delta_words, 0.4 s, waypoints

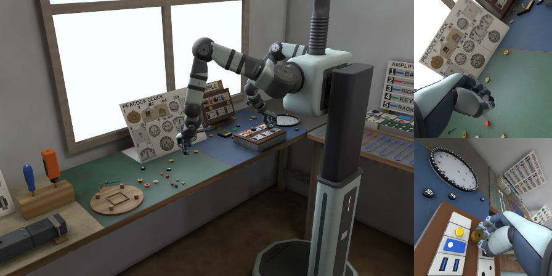R 319 738 1825, 0 100 -1, 97 0 26, 5, tips 3 33 101, 21 53 105, 3 48 103, -8 35 48. L -106 691 1441, 0 100 0, 52 0 -86, 11, tips 13 -27 104, 19 -50 105, 5 -51 105, -8 -36 47. Base. Camera 800, -1 40 92, 100 2 0

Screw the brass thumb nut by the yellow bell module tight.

R left 2 up 2 away 3 cw 4 close 5t511518494i497487497m501492498r500501499 L near 1 close 11t500487496i499506498m499507497r500500500 B500500500
